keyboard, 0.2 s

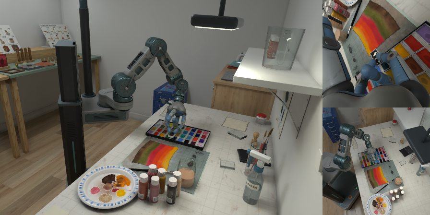R 98 565 1072, -17 73 -66, 29 68 68, 84, tips 0 -126 136, 13 0 159, 0 -23 98, -14 0 159. Base. Camera 629, 2 38 93, 100 -6 0

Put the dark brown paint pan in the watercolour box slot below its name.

> d9 f1 w47 k1 e2 l1
